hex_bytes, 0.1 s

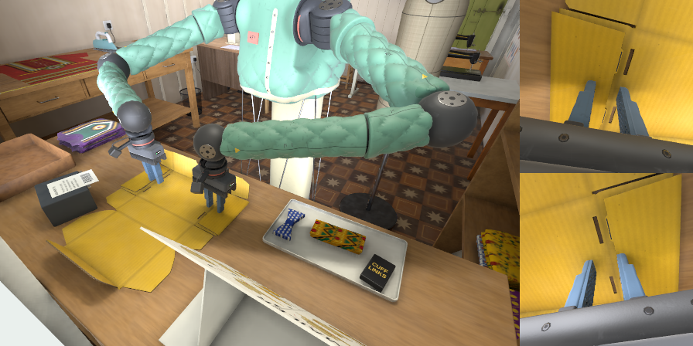R -334 518 687, 7 100 -5, -85 9 52, 28. L -125 518 559, -7 100 4, -85 -8 52, 28. Base. Camera 1390, 0 59 81, 100 0 0

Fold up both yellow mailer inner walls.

8038177AE800800800BE57F48057A5800800800BE6800800800
